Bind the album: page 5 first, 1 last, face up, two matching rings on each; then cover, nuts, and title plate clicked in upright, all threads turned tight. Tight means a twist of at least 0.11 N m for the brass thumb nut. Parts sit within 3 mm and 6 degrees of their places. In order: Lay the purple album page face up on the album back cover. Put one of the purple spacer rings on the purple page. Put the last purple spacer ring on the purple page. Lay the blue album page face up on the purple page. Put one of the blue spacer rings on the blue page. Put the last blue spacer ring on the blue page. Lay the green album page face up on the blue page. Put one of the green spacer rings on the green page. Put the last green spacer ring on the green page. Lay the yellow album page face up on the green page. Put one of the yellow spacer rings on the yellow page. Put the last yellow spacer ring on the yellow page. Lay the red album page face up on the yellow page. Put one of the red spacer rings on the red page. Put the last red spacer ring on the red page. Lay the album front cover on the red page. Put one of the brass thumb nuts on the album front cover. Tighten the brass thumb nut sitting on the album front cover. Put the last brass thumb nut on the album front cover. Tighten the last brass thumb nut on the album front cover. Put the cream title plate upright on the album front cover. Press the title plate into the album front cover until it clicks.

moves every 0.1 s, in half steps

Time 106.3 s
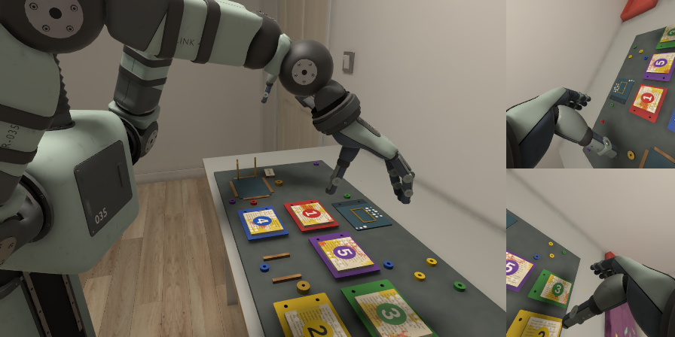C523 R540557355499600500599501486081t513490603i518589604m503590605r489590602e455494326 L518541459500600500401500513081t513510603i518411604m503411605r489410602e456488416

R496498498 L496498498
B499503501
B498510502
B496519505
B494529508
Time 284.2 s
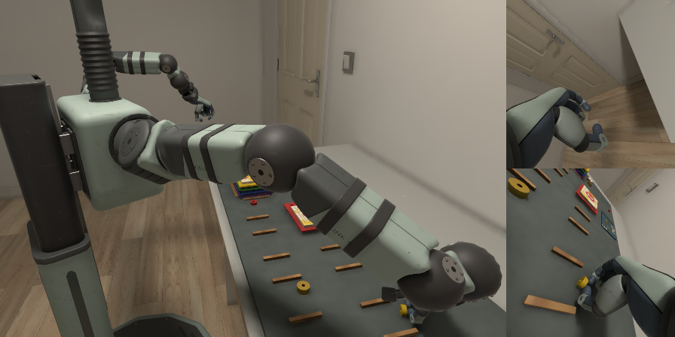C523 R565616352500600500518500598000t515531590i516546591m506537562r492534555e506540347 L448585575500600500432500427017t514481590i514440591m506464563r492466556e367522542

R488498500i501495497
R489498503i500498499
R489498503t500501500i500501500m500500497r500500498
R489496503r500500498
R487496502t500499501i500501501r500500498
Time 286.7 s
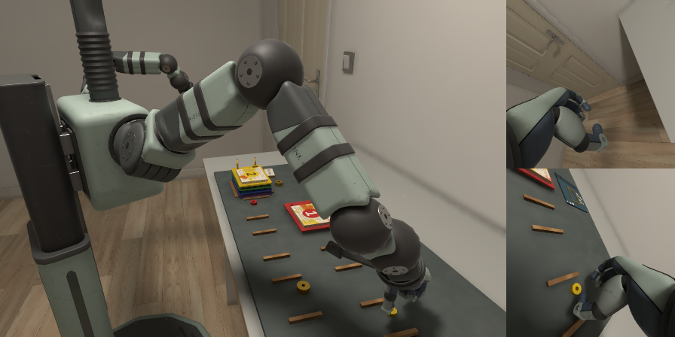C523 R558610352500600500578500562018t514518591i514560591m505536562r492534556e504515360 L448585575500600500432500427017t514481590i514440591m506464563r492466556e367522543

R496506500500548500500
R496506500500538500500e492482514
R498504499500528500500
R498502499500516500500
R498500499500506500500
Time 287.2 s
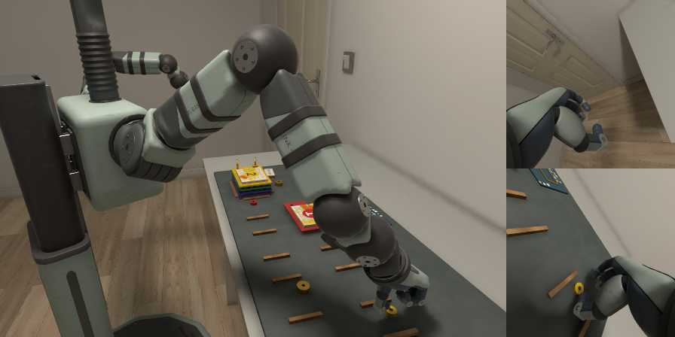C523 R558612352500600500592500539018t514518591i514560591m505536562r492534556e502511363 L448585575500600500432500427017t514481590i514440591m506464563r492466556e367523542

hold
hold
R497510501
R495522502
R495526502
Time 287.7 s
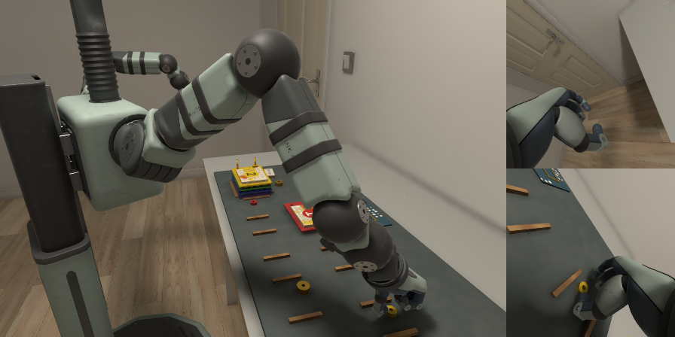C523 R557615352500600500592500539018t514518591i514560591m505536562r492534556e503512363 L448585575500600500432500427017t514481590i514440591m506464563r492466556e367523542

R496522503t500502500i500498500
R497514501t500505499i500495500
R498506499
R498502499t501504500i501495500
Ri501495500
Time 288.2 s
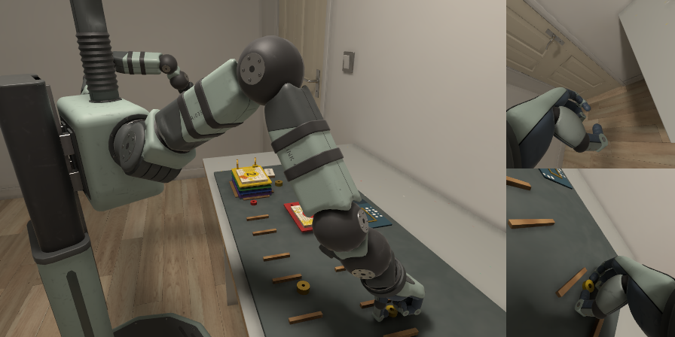C523 R557617353500600500592500539010t514523590i515555591m505536562r492534556e504514362 L448585575500600500432500427017t514481590i514440591m506464563r492466556e367523542

hold
Rt500502500i500495500
Ri500499500
Rt500500499i500498499
Rt500503498i500496498m500500498r500500498
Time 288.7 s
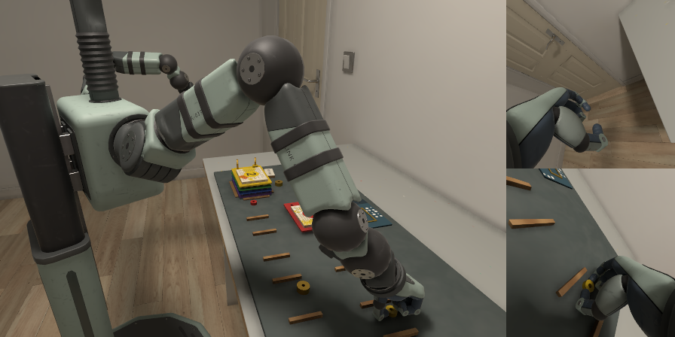C523 R557617353500600500592500539008t514524590i515552591m505536562r492534555e504514362 L448585575500600500432500427017t514481590i514440591m506464563r492466556e367523542

Rt500505498i501494498m500500497
R498498499i501495498r500500497
R497486501t501506498i501494498m500500497
R495472504r500500498
R492452519i501493497m500500497r500500498
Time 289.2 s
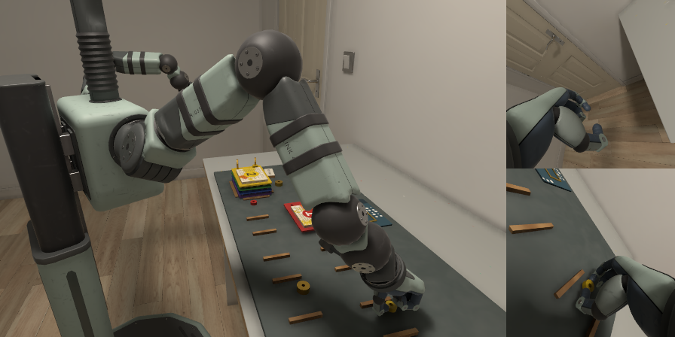C523 R557614353500600500592500539007t515525590i515552591m506536558r492534552e503512363 L448585575500600500432500427017t514481590i514440591m506464563r492466556e367523542

R486442538r500500498e488454551
R477450567500498500500e494454574
R469466590m500500497r500500498e493458580
R465480602500496500500
R464486603
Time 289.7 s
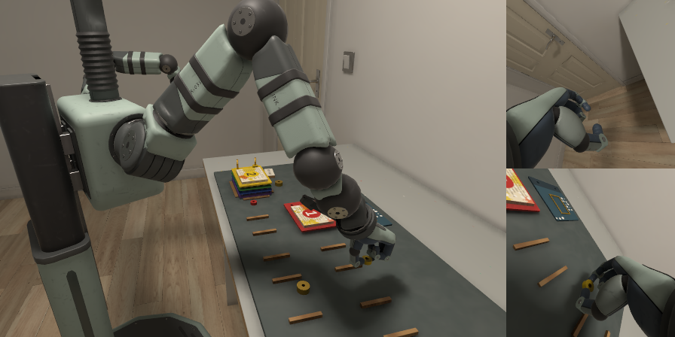C523 R550605374500600500591500541007t515525590i515551591m506537554r492534549e500501380 L448585575500600500432500427017t514481590i514440591m506464563r492466556e367522542

R465490602502496501500m500501499r500501498
R465490602502496501500
R464490603500496500500
R462490604500496500500
R461490602500496500500r500501499
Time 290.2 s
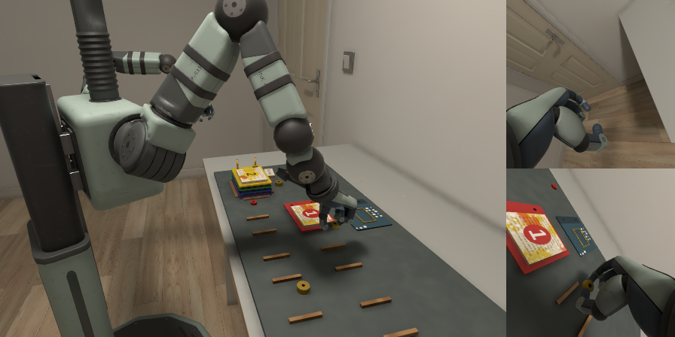C523 R541602401500600500590500544007t515525590i515551591m506537553r492535547e494494399 L448585575500600500432500427017t514481590i514440591m506464563r492466556e367522542

R457490600502496501500
R455490599502494501500
R454490598
R452490597500496500500
R448490595500496500500e422498572
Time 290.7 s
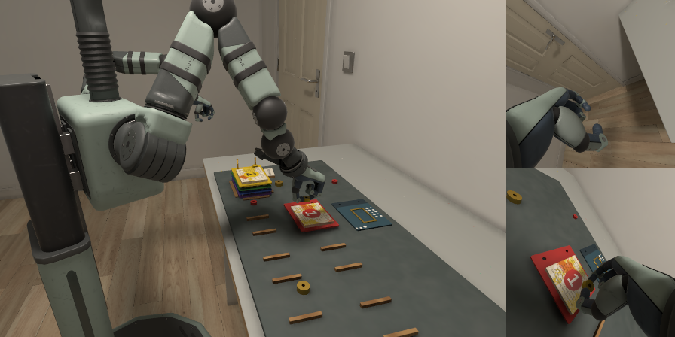C523 R530600427500600500588500547007t515525590i515551591m506537553r492536547e479492422 L448585575500600500432500427017t514481590i514440591m506464563r492466556e367522542

R447492594500496500500e422492542
R446490591502496501500e429488521
R442490589502496501500e434488512
R441490588500496500500e442490507
R438492589500496500500e451494503
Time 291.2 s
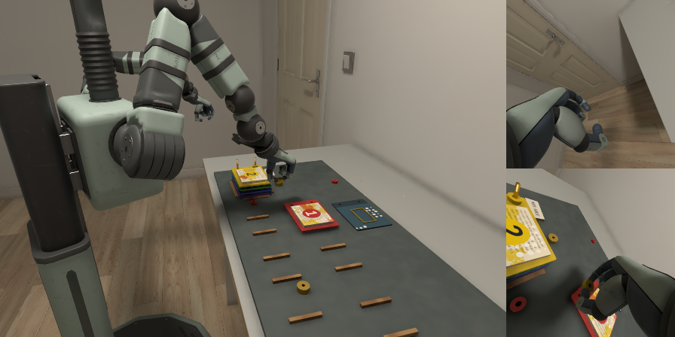C523 R515597451500600500586500551007t515525590i515551591m506537553r492536547e461489429 L448585575500600500432500427017t514481590i514440591m506464563r492466556e367522542

R436492588500496500500e462496500
R434492587500496500500e474496497
R434490587502496501500t499505498m500500499e490498497
R434490587502494501500e504500502
R435490585e514506508
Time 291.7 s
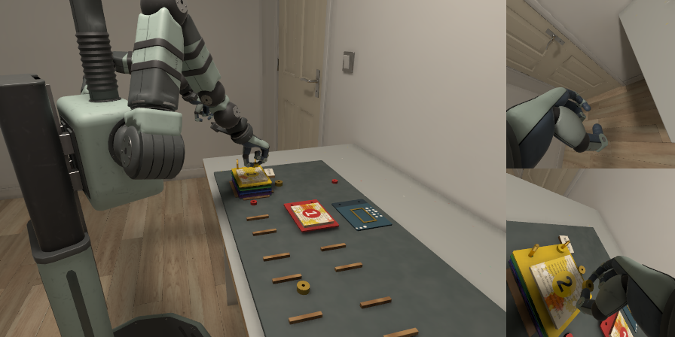C523 R498595475500600500584500554007t514525590i515551591m506537552r492536547e455489428 L448585575500600500432500427017t514481590i514440591m506464563r492466556e367522542

R437492582e524510515
R444494574e530516521
R457498558e528518524
R469502540e522518523
R483502518
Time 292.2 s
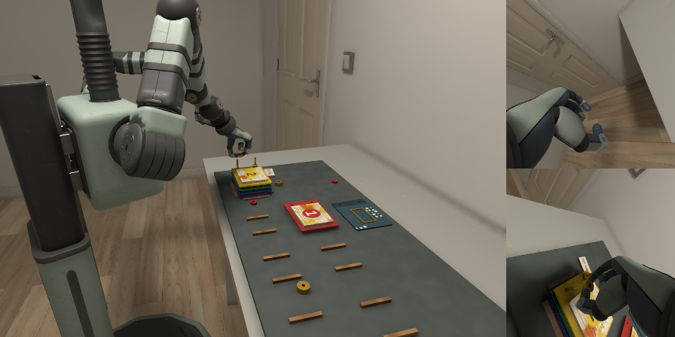C523 R487595491500600500584500554007t514525590i515551591m506537552r492536547e461492433 L448585575500600500432500427017t514481590i514440591m506464563r492466556e367522542

hold
hold
hold
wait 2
R502500496
R503500495
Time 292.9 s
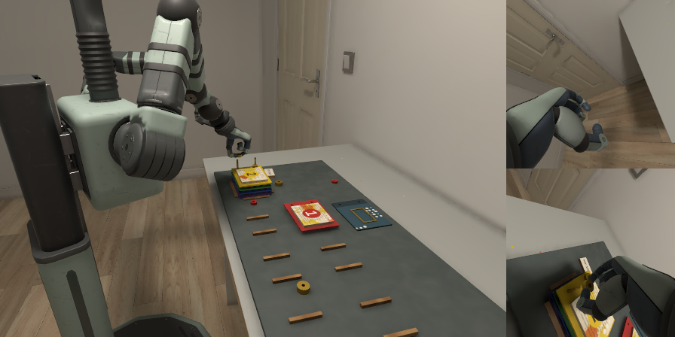C523 R487595491500600500584500554007t514525590i515551591m506537552r492536547e461492433 L448585575500600500432500427017t514481590i514440591m506464563r492466556e367522542

hold
hold
hold
R493504501e507506508
R486510504e511510513
R489510503e514512512
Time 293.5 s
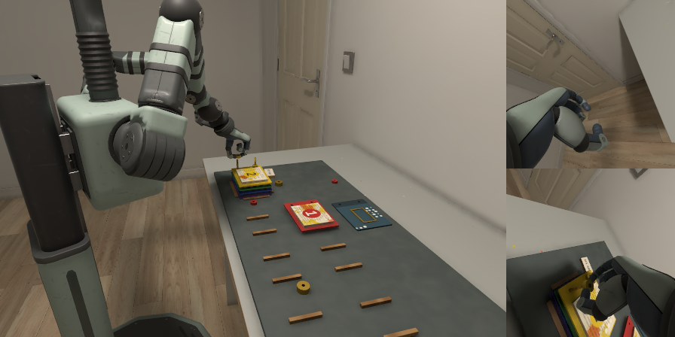C523 R486596491500600500584500554007t514525590i515551591m506537552r492536547e462493434 L448585575500600500432500427017t514481590i514440591m506464563r492466556e367522542

R496506500e516510509
R501504498e518508505
R500504496e519508503
R499504497e519508503
R498502499500498500500e519508503
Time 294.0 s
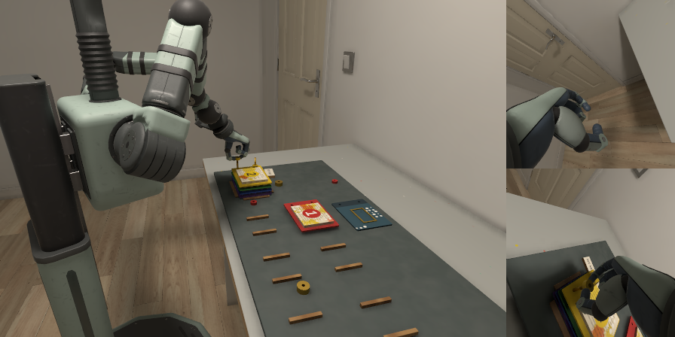C523 R485598492500600500584500554007t514525590i515551591m506537552r492536547e466495435 L448585575500600500432500427017t514481590i514440591m506464563r492466556e367522542

Re519508503
R499502497
Re516508504
R500502496
Re514508503
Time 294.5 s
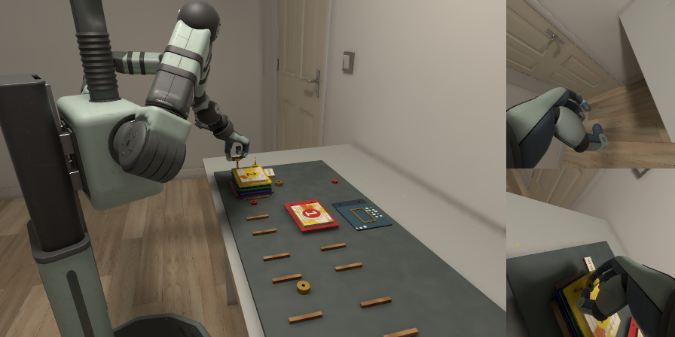C523 R485598492500600500584500555007t514525590i515551591m506537552r492536547e470497436 L448585575500600500432500427017t514481590i514440591m506464563r492466556e367522542

R499500497
hold
hold
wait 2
R499508497
R499518497
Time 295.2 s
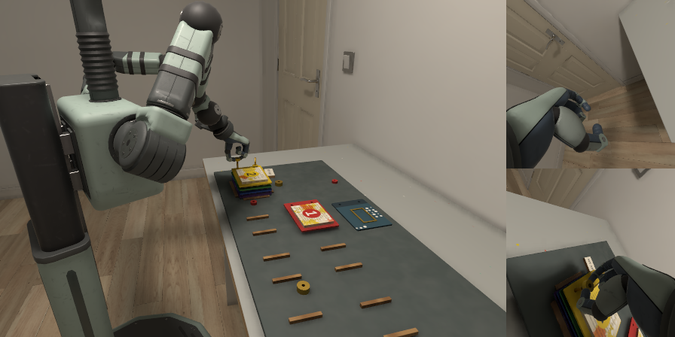C523 R485599492500600500584500555007t514525590i515551591m506537552r492536547e471497436 L448585575500600500432500427017t514481590i514440591m506464563r492466556e367522542

R499524497
R501524498e517522518
R500522496e524524515
R501518498t501504499i501495497e520522513
R499512497t500501500i500498499e511514508
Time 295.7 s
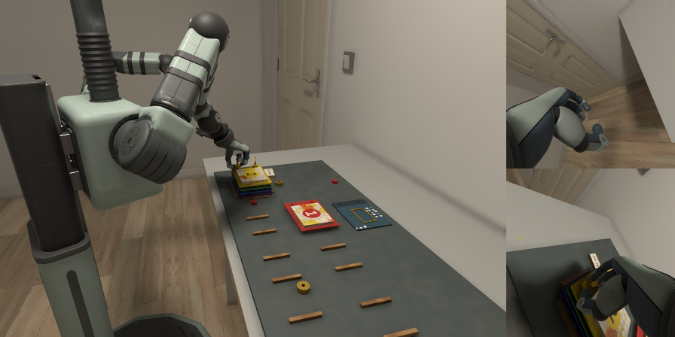C523 R486605492500600500584500555007t514525590i515551591m506537552r492536547e475502440 L448585575500600500432500427017t514481590i514440591m506464563r492466556e367522542

R499506497t500499500i500501500
hold
Rt500499499i500501500
Rt500499500i500501500
Rt499497500i499503500
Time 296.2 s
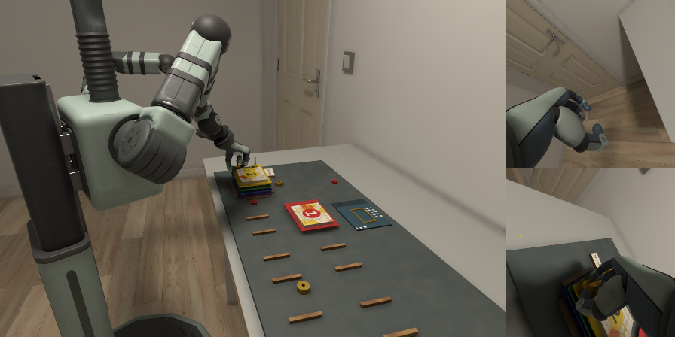C523 R486606492500600500584500555009t514524590i515553591m506537552r492536547e476503440 L448585575500600500432500427017t514481590i514440591m506464563r492466556e367522542

Rt499494500i499506500m500499503r500499503
Rt500496500m500499505r500499504
R499496497t501499500r500500505
R500484496m500500505r500499505
R503470490m500500505r500499504
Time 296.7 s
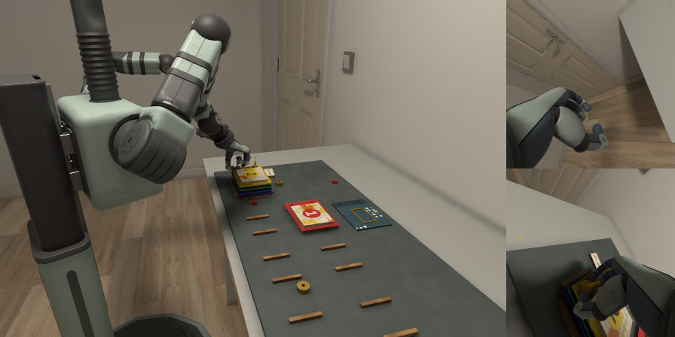C523 R486605492500600500584500555016t514520590i514559591m506536558r492535552e475502440 L448585575500600500432500427017t514481590i514440591m506464563r492466556e367522542

R516460470500502500500r500499503
R532458449500504500500m500500503r500500502
R550470429500508500500
R562486420500514500500
R568498416500516500500
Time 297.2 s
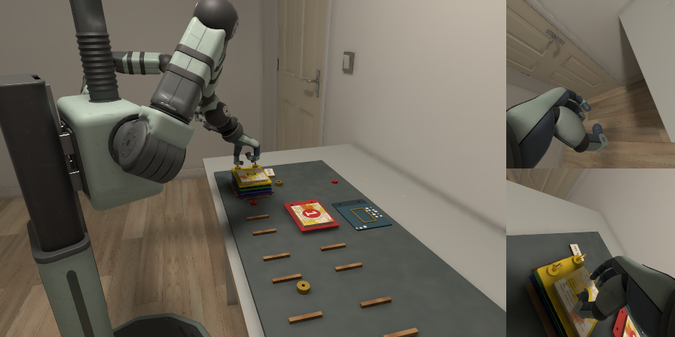C523 R495597478500600500587500550015t514520590i514559591m506536562r492534555e481495426 L448585575500600500432500427017t514481590i514440591m506464563r492466556e367522542

R569504415500516500500
R569506415501516498500
R569508415501516498500
R569508415500516500500e551512427
R570508413500516500500e550518420
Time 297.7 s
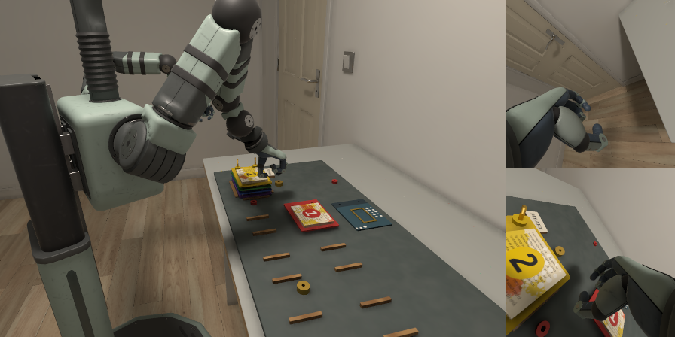C523 R513599457500600500593500537015t514520590i514559591m506536562r492534555e493495408 L448585575500600500432500427017t514481590i514440591m506464563r492466556e366523542

R570510413500516500500
R569508415501516498500
R565510419501514498500
R560512428500512500500
R547518443500508500500
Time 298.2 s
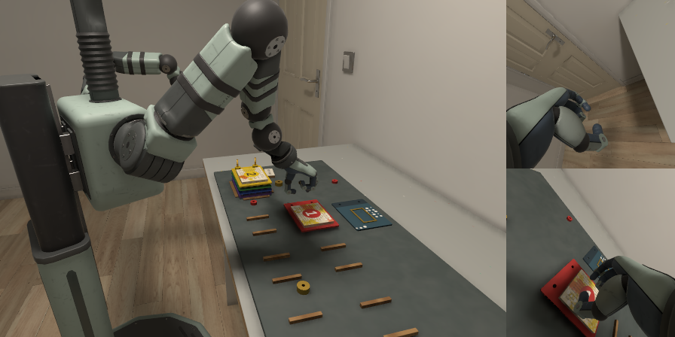C523 R531602436500600501597500525015t514520590i514559591m506536562r492534555e502501386 L448585575500600500432500427017t514481590i514440591m506464563r492466556e366523542

R533518461
R516512479498502499500
hold
hold
hold
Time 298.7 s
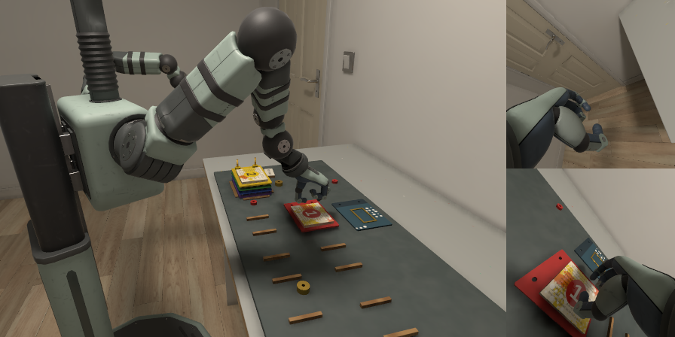C523 R535604431500600500597500523015t514520590i514559591m506536562r492534555e504504381 L448585575500600500432500427017t514481590i514440591m506464563r492466556e366523542

hold
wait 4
Rt500499502i500501502
Rt500495507i500507508m499501509
Rt500484513i501519513m498511528
Rt501476512i504525510m499537540
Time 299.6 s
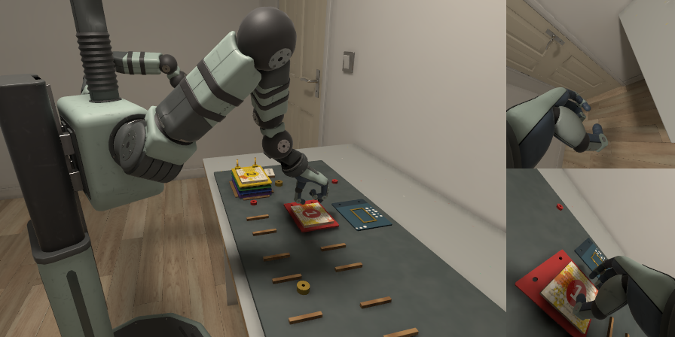C523 R535604431500600500597500523026t514514598i514568600m505537574r492534555e504504382 L448585575500600500432500427017t514481590i514440591m506464563r492466556e366523542

Rt499476506i505518505m500549532
Rt498484500i505508501m501538515
Ri503504499m502523501
hold
hold
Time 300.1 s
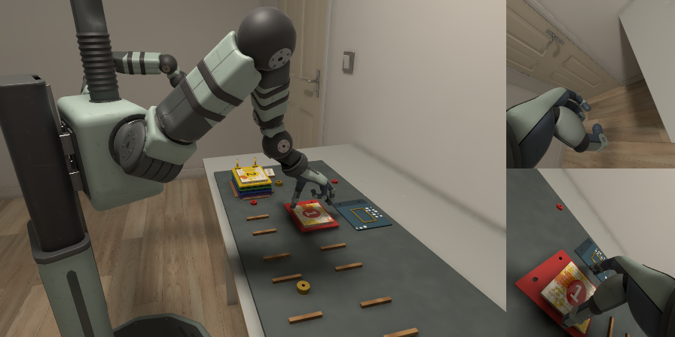C523 R535604431501600500597500523081t513490603i520586605m505588605r492534555e504504382 L448585575500600500432500427017t514481590i514440591m506464563r492466556e366523542

R497512501
R497526501
R497530501
R498526499t500502501i500501500m500497501
R499516497t500505502i500497500m500494501
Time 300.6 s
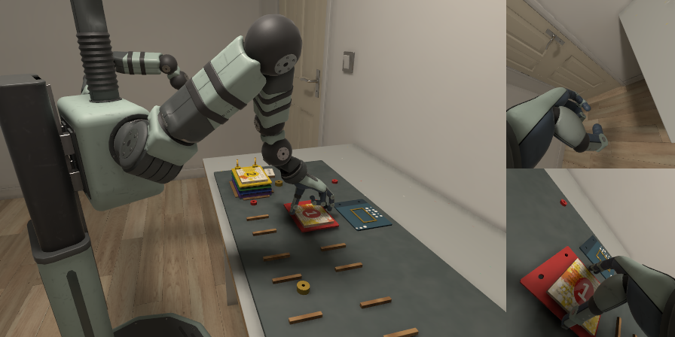C523 R535610431501600500597500523081t513489603i520585606m506589605r492534555e507507385 L448585575500600500432500427017t514481590i514440591m506464563r492466556e366523542

R499508497m500494500
Rt500505501i500502500
Rt500501500m500496499
Rt500502500i500501500m500499500
Rt500508502i500494501m500496501r500500499
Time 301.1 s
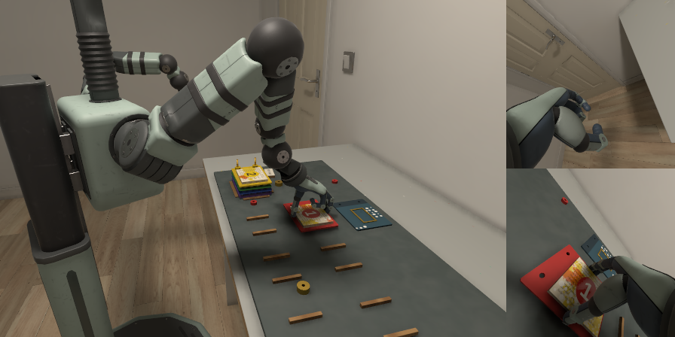C523 R535611431500600500597500523080t513493604i520586605m506584605r492534555e507508385 L448585575500600500432500427017t514481590i514440591m506464563r492466556e366523542

Rt500517503i500490502m500493501r500500497
Rt500521503i500489502m500489501
Rm500489500
Rr500500498
R498500499r500500498
R494488503501500498500i499491501r500500498
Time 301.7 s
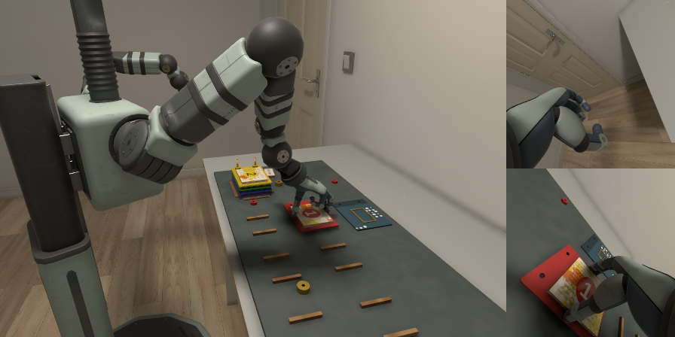C523 R535611431500600500597500523076t513495605i520583606m506583605r492534551e507507385 L448585575500600500432500427017t514481590i514440591m506464563r492466556e366523542

R485472510e489486503
R473454524r500500498e476470514
R462444536e463456535
R448446554500500500500
R436454568r500501498
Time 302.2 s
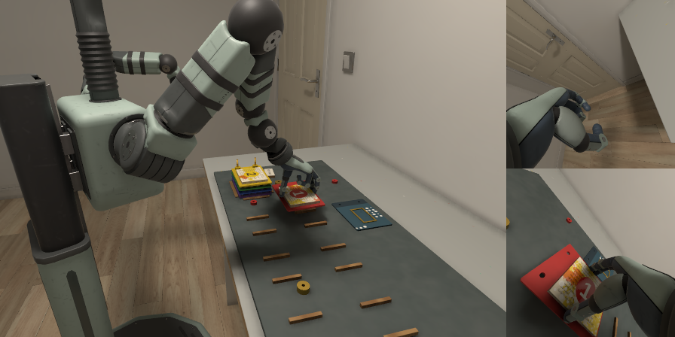C523 R526599441501600500597499523076t513495605i520583606m506583605r492534549e500499392 L448585575500600500432500427017t514481590i514440591m506464563r492466556e366522542

R429466573
R428472574
R428474574
R428476574r499501499
R430478571
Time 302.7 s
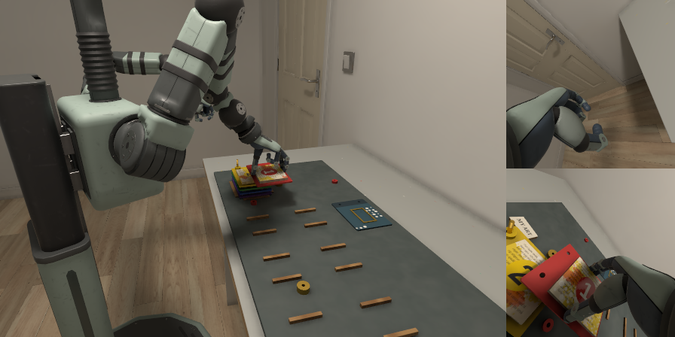C523 R507592461501600500597499523076t513495605i520583606m506583605r491536547e484491413 L448585575500600500432500427017t514481590i514440591m506464563r492466556e366522542

R435480565e454496550
R449486552
R464494537
R482498517
R493498505
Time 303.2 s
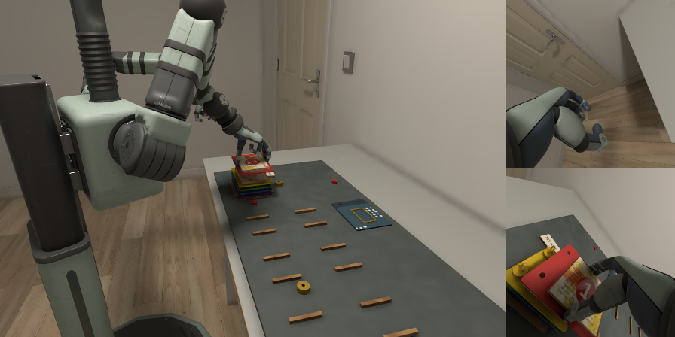C523 R497590472501600500597499523075t513495605i520583606m506583605r491536546e475491423 L448585575500600500432500427017t514481590i514440591m506464563r492466556e367522542

hold
hold
hold
hold
R497504514498500499500
R495508529497500501500
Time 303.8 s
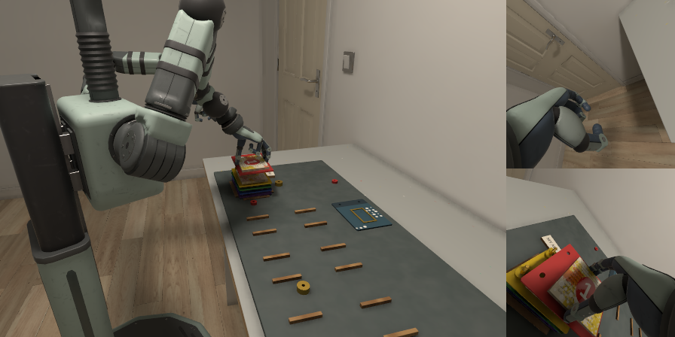C523 R497590474501600500597499523075t513495605i520583606m506583605r491536546e474491424 L448585575500600500432500427017t514481590i514440591m506464563r492466556e367522542

R494512533496500500500
R495512522
R497508510
hold
hold
